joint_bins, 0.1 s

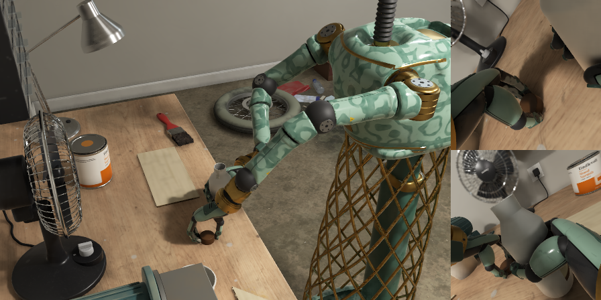R joints 57 19 74 80 -41 48 20, 495 34 64, 44 86 -26, 89 -46 0, 27, tips 13 18 102, 18 61 103, 3 55 105. L joints 94 -5 5 52 27 -6 -39, 552 102 13, 0 0 -100, -96 27 0, 29, tips 13 -18 104, 18 -59 105, 3 -59 105. Torso joints 783. Camera 807 1010 881, -27 -79 -55, -94 33 -2

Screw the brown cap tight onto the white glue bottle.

128 128 128 128 128 128 128 39 128 128 128 128 128 128 128 128 128 128 128 128 128 128 128 128 46 128 128 128 128 128 128 128 128 128 128
